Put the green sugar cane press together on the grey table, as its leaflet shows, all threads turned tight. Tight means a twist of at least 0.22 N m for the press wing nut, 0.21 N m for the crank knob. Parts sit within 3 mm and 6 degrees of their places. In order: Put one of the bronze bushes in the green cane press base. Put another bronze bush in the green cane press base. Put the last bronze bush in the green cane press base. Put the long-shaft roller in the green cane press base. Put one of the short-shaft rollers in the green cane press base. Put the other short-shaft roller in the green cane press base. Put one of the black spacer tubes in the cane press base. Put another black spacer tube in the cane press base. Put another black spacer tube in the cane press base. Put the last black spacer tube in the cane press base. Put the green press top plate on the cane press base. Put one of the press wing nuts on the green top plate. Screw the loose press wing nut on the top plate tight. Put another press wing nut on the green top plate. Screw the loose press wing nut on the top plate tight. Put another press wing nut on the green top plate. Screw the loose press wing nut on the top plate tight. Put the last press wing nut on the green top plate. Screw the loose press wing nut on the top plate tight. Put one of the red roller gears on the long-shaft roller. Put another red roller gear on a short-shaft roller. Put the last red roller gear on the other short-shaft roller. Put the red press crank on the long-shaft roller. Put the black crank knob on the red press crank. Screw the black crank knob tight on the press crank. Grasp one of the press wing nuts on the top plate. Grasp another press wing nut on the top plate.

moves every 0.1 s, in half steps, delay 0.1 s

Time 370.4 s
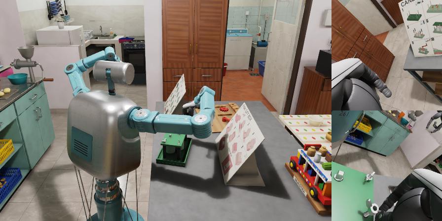C524 R531675605495600501428496569000t516540624i516555625m507545562e540642522 L425643720500600501436500423016t515475624i515432625m506456574e342623690

R500510500
R500512500
R500510500
R500506500
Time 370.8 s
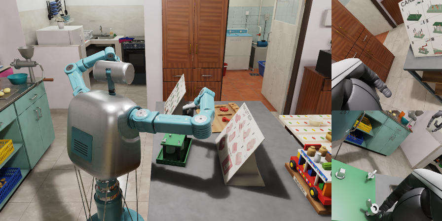C524 R531677605495600501428496569000t516540624i516555625m507545562e540643522 L425643720500600501436500423016t515475624i515432625m506456574e342623690

R500506500
R500506500
R499504498
R500504500
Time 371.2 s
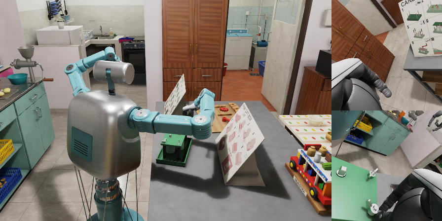C524 R531678605495600501428496569000t516540624i516555625m507545562e540643522 L425643720500600501436500423016t515475624i515432625m506456574e342623690

hold
R500502500
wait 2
Rt501506498i501495498
Rt500501500i500499500
Rt500499500i500501500
Rt500498500i500501500
Rt500498500i500502500
Rt500497500i499503500
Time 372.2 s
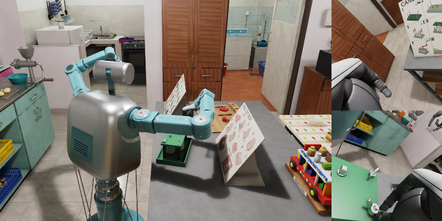C524 R531679605495600501428496569000t515538624i516556625m507545562e540643522 L425643720500600501436500423016t515475624i515432625m506456574e342623690

Rt500491500i499509500m500499503
Rt500486500i499514500m500499504
Rt500484500i499515500m500499508
hold
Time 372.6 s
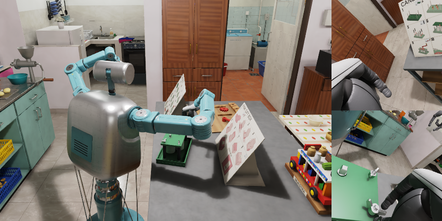C524 R531679605495600501428496569012t515529624i515567625m507544565e540643522 L425643720500600501436500423016t515475624i515432625m506456574e342623690

Rm499500506
Rt500497500m499500504
Rm500500503
Rm500500502
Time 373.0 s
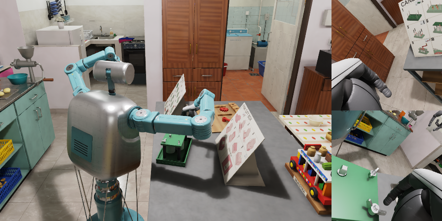C524 R531679605495600501428496569024t515520624i515574625m506543573e540643522 L425643720500600501436500423016t515475624i515432625m506456574e342623690

R493498496
R474496489499500496500
R460496484500500494500
R455498488500500494500
